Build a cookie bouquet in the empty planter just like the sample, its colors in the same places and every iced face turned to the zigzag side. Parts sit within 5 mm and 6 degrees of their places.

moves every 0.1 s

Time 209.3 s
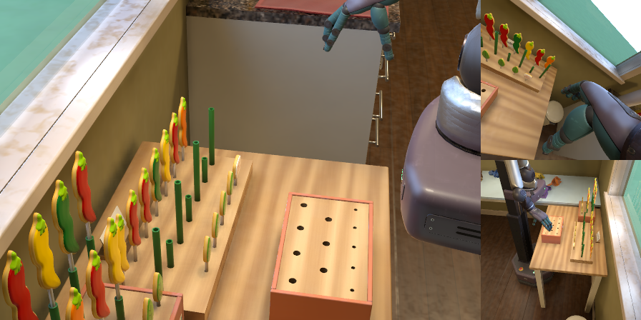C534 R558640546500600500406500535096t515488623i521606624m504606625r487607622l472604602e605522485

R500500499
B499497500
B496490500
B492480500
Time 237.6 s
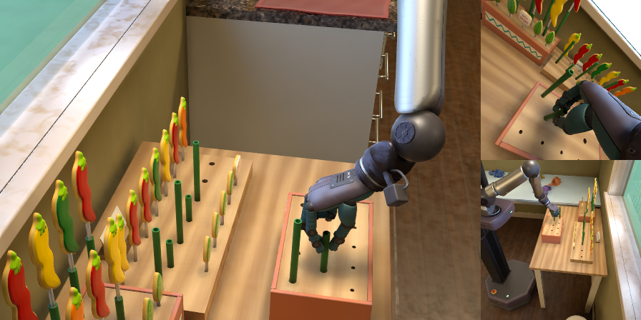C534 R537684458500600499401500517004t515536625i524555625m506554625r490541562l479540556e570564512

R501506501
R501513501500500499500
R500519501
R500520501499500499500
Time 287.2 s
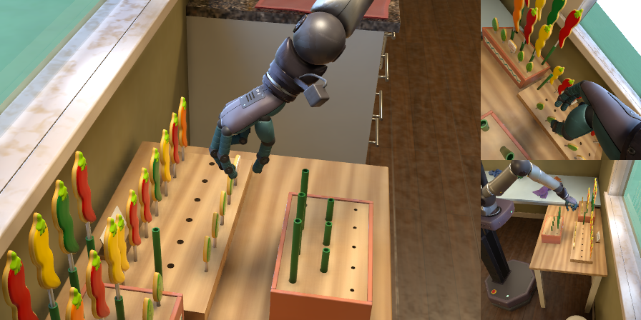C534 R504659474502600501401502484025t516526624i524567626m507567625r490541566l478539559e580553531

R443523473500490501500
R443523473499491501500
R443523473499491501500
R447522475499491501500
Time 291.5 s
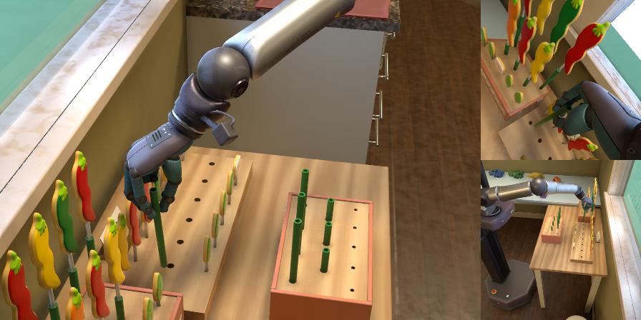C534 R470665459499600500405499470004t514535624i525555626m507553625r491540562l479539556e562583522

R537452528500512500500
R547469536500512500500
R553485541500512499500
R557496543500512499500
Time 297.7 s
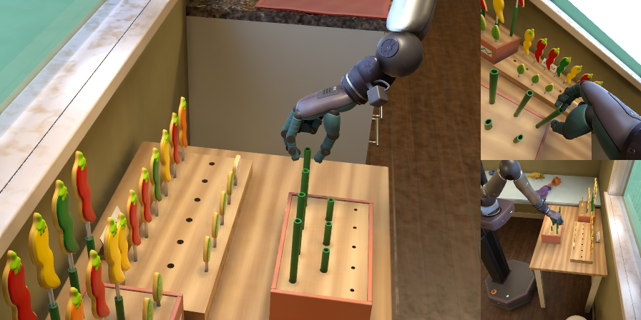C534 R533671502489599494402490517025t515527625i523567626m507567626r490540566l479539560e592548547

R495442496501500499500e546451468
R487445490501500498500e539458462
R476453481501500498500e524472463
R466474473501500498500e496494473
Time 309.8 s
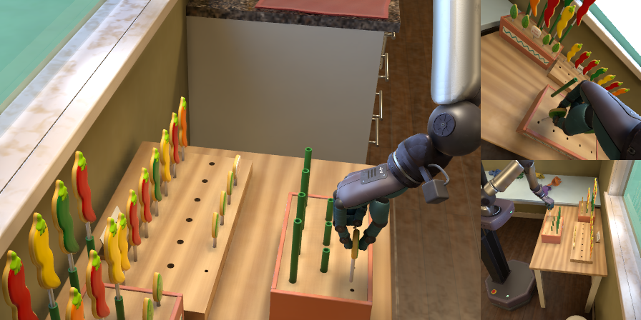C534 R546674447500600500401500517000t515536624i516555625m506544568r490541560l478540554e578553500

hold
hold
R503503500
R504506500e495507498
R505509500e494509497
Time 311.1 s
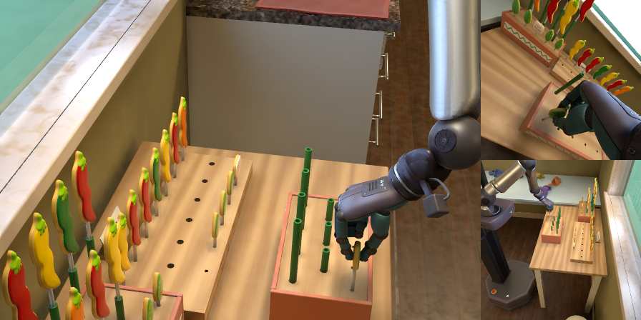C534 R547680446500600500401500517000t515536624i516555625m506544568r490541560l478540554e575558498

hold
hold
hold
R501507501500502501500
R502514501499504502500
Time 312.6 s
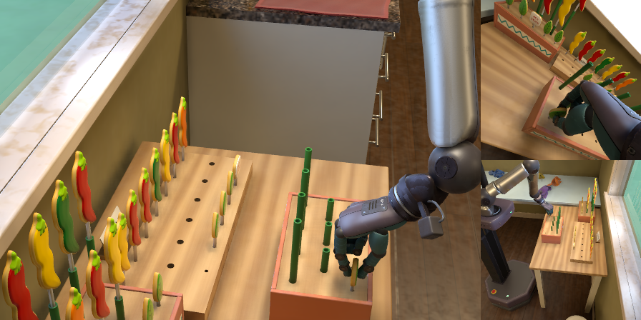C534 R548688447498600498403498523000t515536624i516555625m506544568r490541560l478540554e571565494

Rt500498500i500502500
Rt500496500i500504500
Rt500493500i499509500m500500502r500500502l500500501
Rt500495500r500499503l500500503
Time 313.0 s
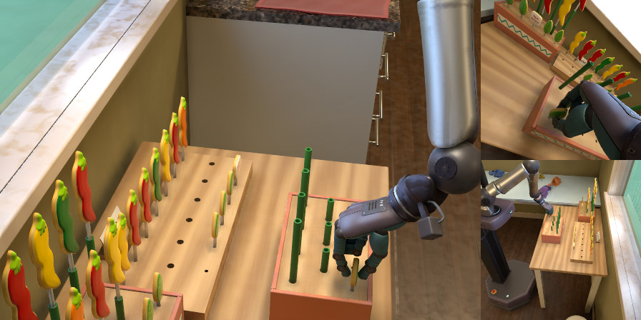C534 R548689447498600498403498523004t515533624i516558625m506544568r490541560l478540554e571565494

Ri499505500m500500502r500499504
Rm500500502l500500503
R501494501m500500502r500500502
R501485501m500500502r500500502
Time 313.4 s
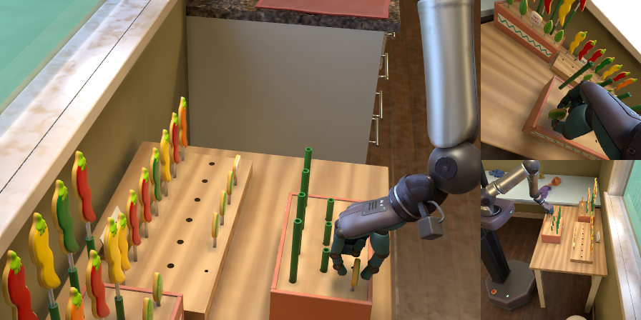C534 R548688447498600498403498523011t515529624i515565625m506544571r490540564l478540558e571565494

R501472501m500500502l501500501
R501459501
R497449503m500500502
R492443507l500499501
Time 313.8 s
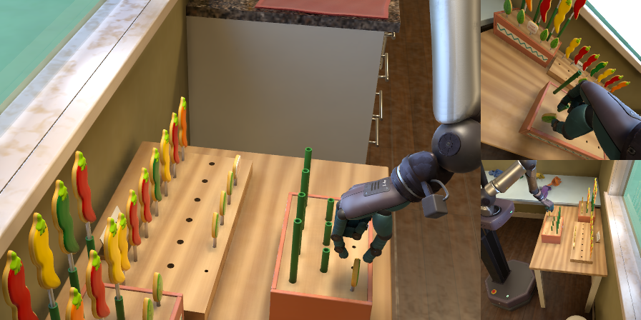C534 R547678447498600498403498523011t515528624i515565625m507544573r490540566l479540559e576556498

R481445516m500499501
R469454524e521472535
R459468531501499500500
R452483536
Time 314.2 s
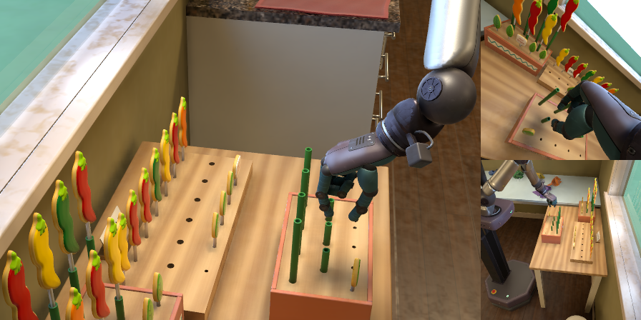C534 R539662453498600499403498523011t515528624i515565625m507543574r490540566l479539559e584546508

R448493538
R446498540500499499500
R446500540
R446501541500499500500
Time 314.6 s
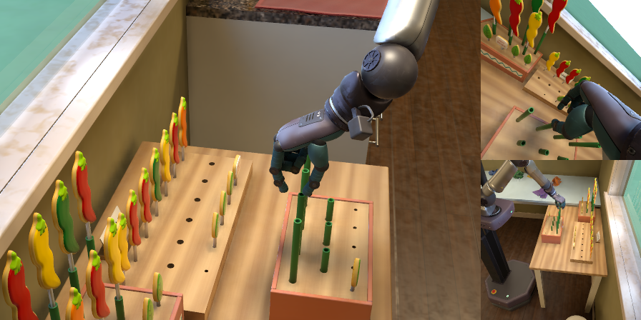C534 R522661465499600499402499522011t515528624i515565625m507543574r490540566l479539559e583547517

R447501541
R447501540500499500500
R448507539
R450516538
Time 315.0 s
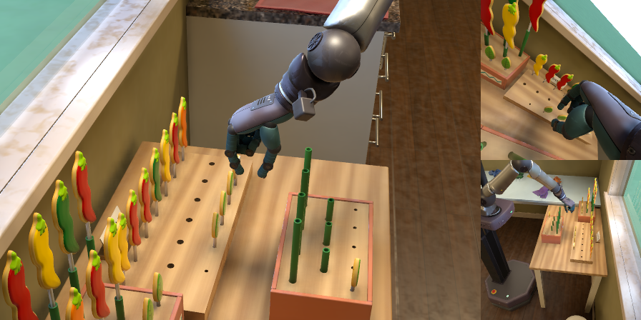C534 R505662478500600499402500521011t515528624i515565625m507543574r490540566l479539560e579552524

R458530531501499500500
R470544523
R482551515
R492551507
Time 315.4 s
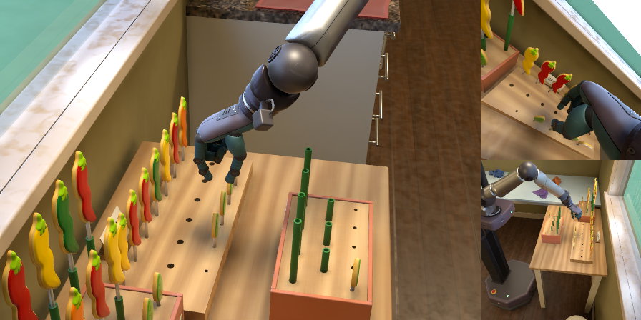C534 R493674487500600500402500520011t515528624i515565625m507543574r490540566l479539560e572563526

R498542503
R500531501e488524499
R502520501e492517501
Re496509501
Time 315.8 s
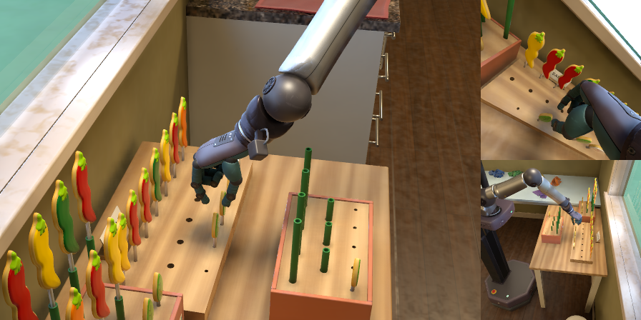C534 R492685487500600500402500520011t515528624i515565625m507543574r490540566l479539560e568571525

hold
hold
R501500500500499500500
hold
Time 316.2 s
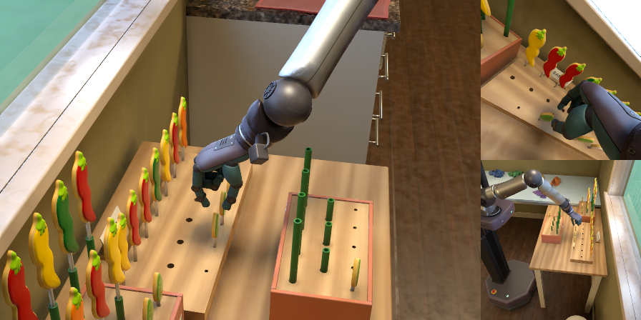C534 R492687487500600500402500519011t515528624i515565625m507543574r490540566l479539560e567572525

hold
hold
R500506501
R499515500
R499523500
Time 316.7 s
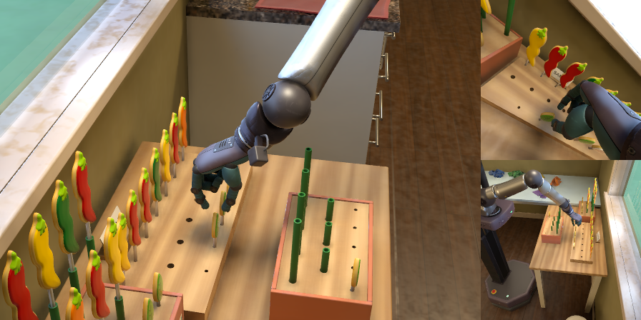C534 R492689488500600500402500519011t515528624i515565625m507543574r490540566l479539560e566573525

R499526500
R500522501
R501515501
R501508500
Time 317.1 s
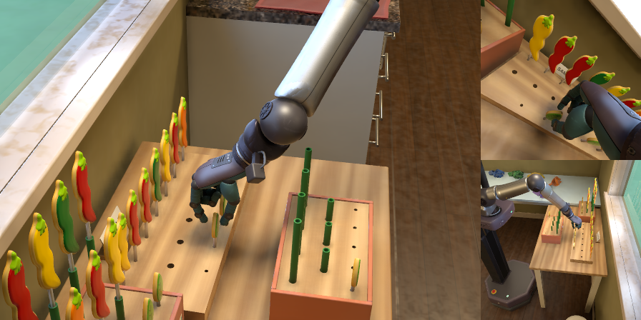C534 R491696488500600500402500519011t515528624i515565625m507543574r490540566l479539560e564579524

hold
hold
hold
hold
Rt500504500i500495500
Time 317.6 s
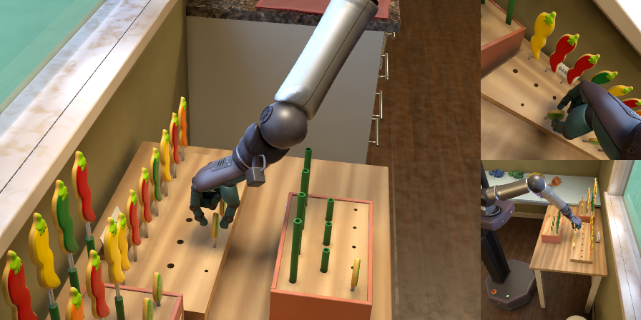C534 R491698487500600500402500519010t515528624i515565625m507543574r490540566l479539560e564580524

hold
R502499501t500504500i500495500
Rt500504500i501495500
Rt500504500i501495500
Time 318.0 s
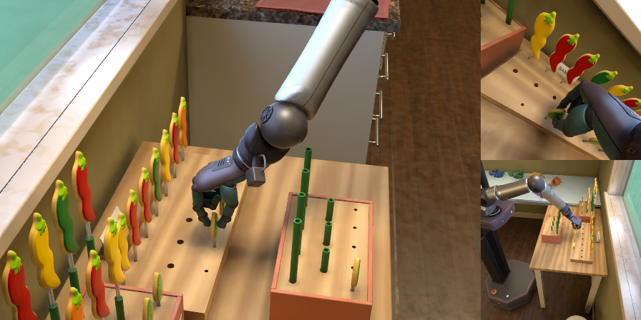C534 R491698487500600500402500519002t515534624i516558626m507543574r490540566l479539560e564580524

Rt500504500i501494500
Rt500504500i501494500
Rt500502499i500497499
Rt500505498i500495497m500500497r500500498l500500498
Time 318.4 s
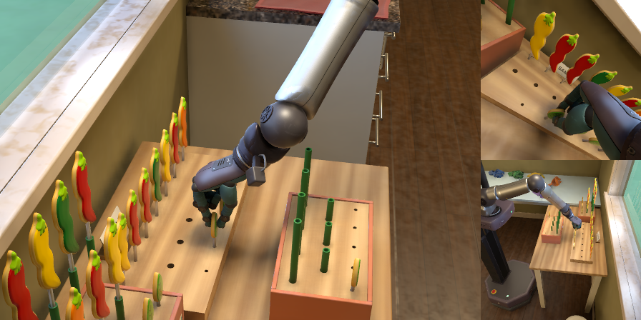C534 R491697487500600500402500519000t515534625i516555626m507543574r490540566l479539559e564580524

Rr500500497l501500497
R501494501t501510498i501493498m500500497r500500497
R501483501m500500497r500500497l501501498
R501468500t501507499m500500497l500501498
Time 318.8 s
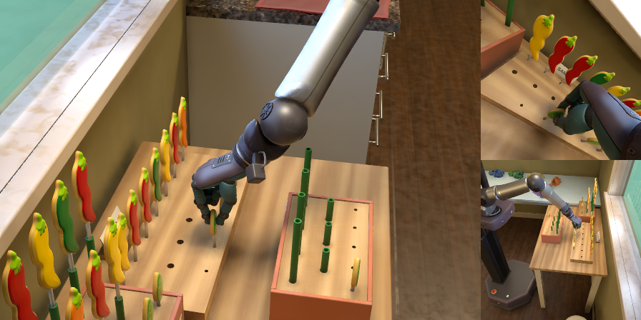C534 R491695488500600500402500519000t515537624i516556627m507543570r490540562l479540556e564578524

R502455500
R504443499i502491497m500501498r500501498
R507435497
R513431494
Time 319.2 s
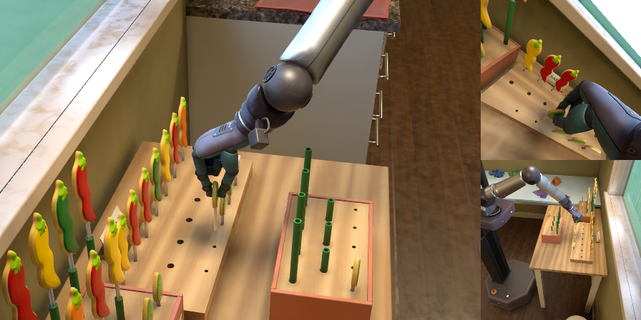C534 R492680487500600500402500519000t515536625i517555626m507544567r490541560l479540555e569567525

R519430489
R527434484
R535441478
R543448473
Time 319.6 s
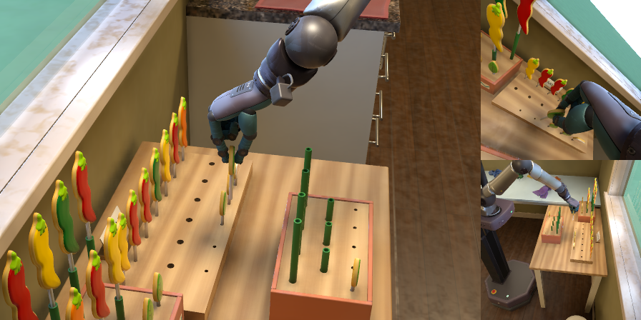C534 R500657481500600500402500519000t515536625i517555626m507544567r490541560l479540555e580552525

R549455470
R553459468
R556463467
R559467468500499500500
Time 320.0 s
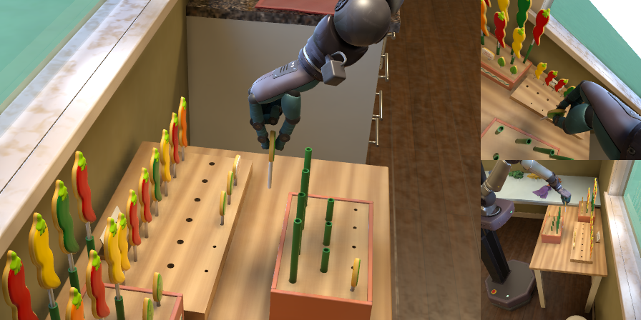C534 R517644470499600500402499519000t515536625i517555626m507544567r490541560l479540555e591540522

R562472471
R566481476
R568493481
R563512486500499499500
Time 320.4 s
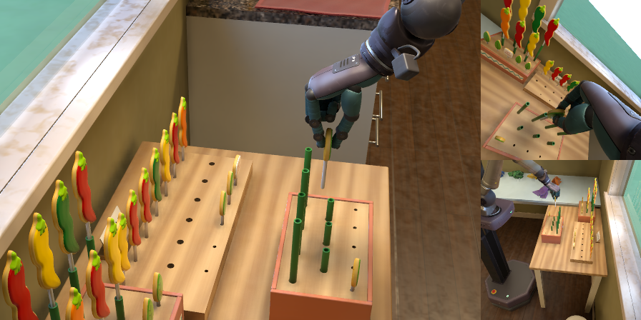C534 R537638462499600500402499518000t515536625i517555626m507544567r490541560l479540555e602532518

R550534492
R534553495e471517486
R518565498t502508498i500493498r499501499l500500499e453530483
R508566499e449537483
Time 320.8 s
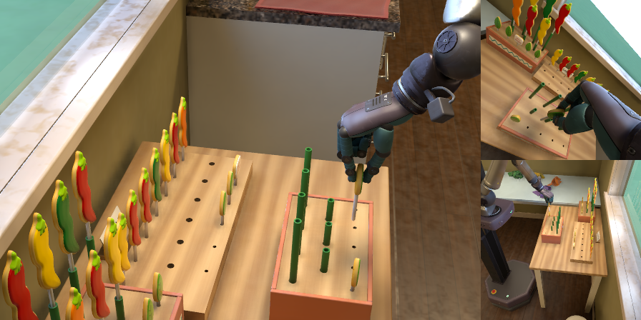C534 R547655460500600500402500518000t515536625i516555627m507544567r490541560l479540554e597535513

R504559500
R503547500
R503534501
R502522501
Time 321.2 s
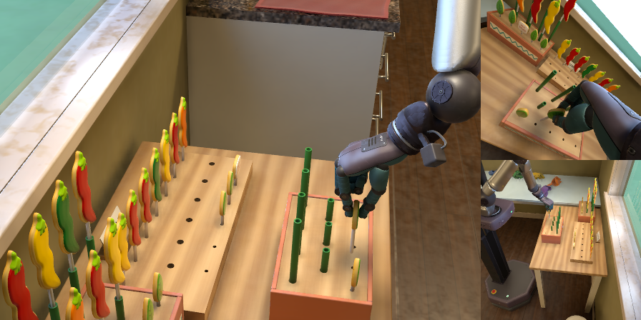C534 R548670460500600500402500518000t515536625i516556627m507544567r490542559l478540554e584545509

R501512501
hold
hold
hold
R504503500
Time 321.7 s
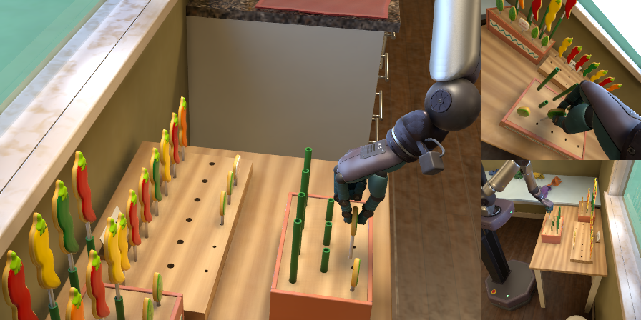C534 R548672460500600500402500518000t515536625i516556627m507544567r490542559l478540554e582548508

R506506500
R507509500
R505510501
R503508501
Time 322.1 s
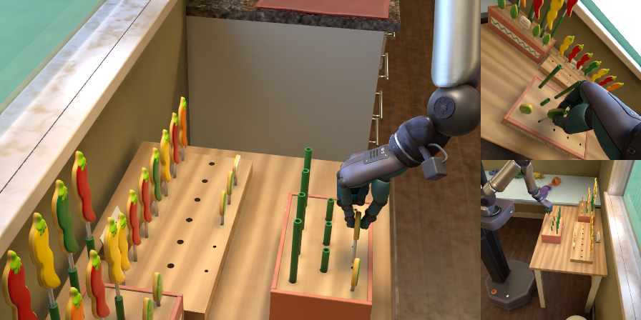C534 R549675460500600500402500517000t515536625i516556627m507544567r490542559l478540554e580550507

R502506501
R501505501
R501505501
R501506500
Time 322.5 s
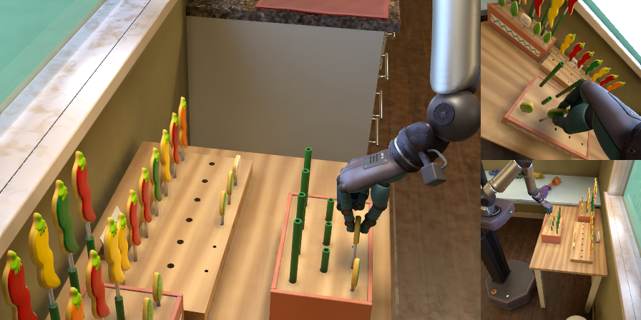C534 R550677460500600500402500518000t515536625i516556627m507544567r490542559l478540554e579551506

R501506500
hold
hold
Rt501507498i502491497
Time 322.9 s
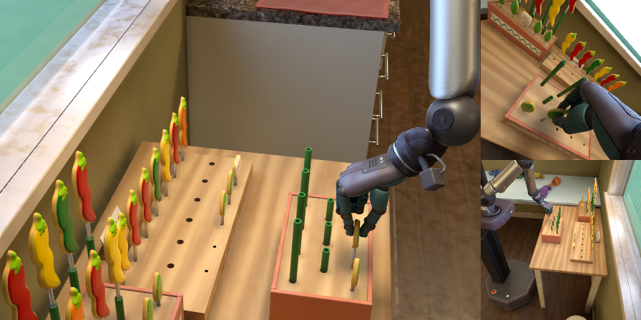C534 R549678460500600500402500518000t515536625i516556627m507544567r490542559l478540554e578553506

R502500501
hold
hold
R502507500499500501500
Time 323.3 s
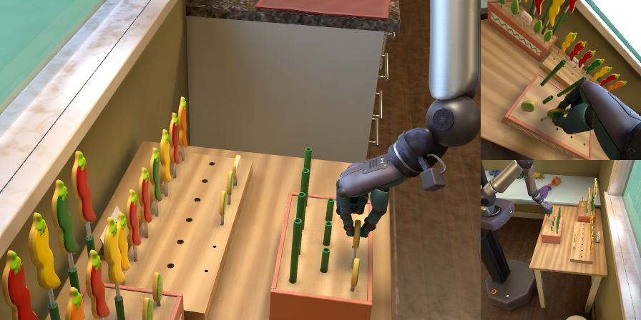C534 R550679460500600500402500518000t515536625i517555626m507544567r490542559l478540554e578553506

R503514500499501502500
R503520500499502503500
R503520500
R503517501
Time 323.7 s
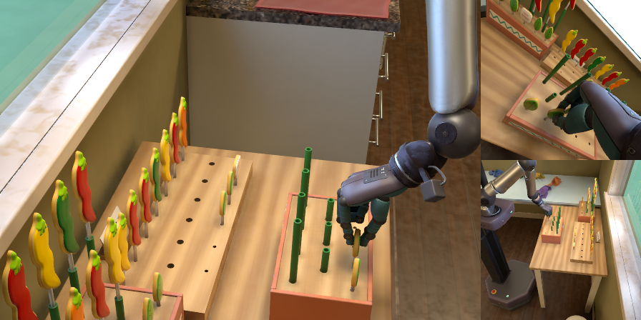C534 R550684460498600499402498519000t515536625i517555626m507544567r490542559l478540554e574558503

R503513501500501501500
hold
hold
hold
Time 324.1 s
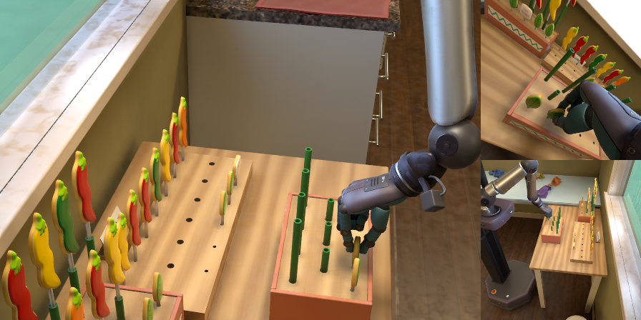C534 R550687460497600499402497520000t515536625i517555626m507544567r490542559l478540554e573561502

hold
Rt500503499i500496499
Rt500501500i500501500
Rt500498500i500502500
Rt500496500i500504500
Rt500490499i499511499m500500502r500500502l500500501
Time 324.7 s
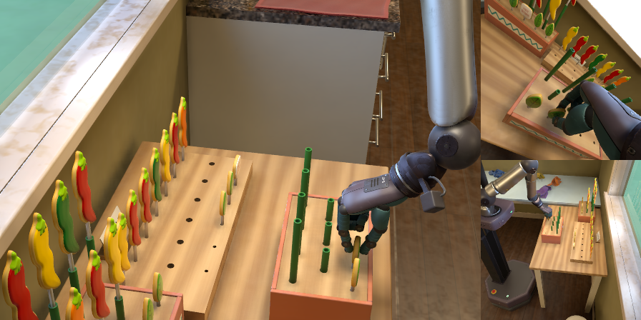C534 R550687460497600499402497520003t515533625i517558626m507544567r490542559l478540554e572561502

Rt500492499i499509499m500499504r500498503l500500502
Rt500497500i499505499m500500502r500498503
Rt500501500m500500502r500499503l500500502
R501494500m500500502
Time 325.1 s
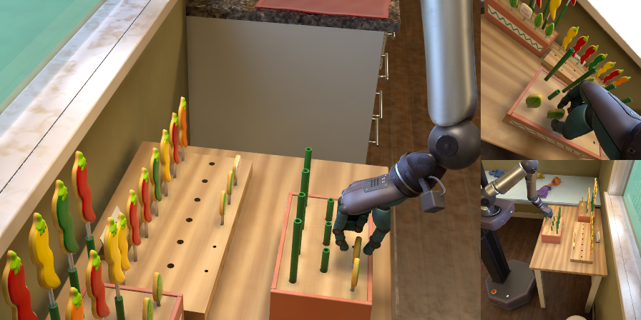C534 R550687460497600499402497520012t515528624i516565625m507544571r490540563l478540557e572561502

R501485500r500500502l500500502
R501471501m500500502r500500502
R501458502m499500502l501500501e523466514
R498447504l501500501
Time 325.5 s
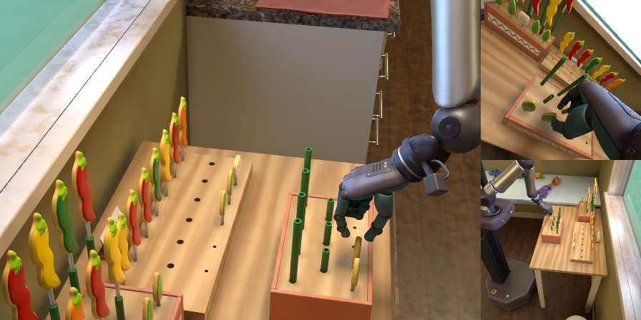C534 R550678460497600499402497520011t515529624i516565625m506544573r490540565l478540558e577555504

R495441509501500500500
R489443519m500500501l500499501
R481450531502500499500
R474465542502500499500
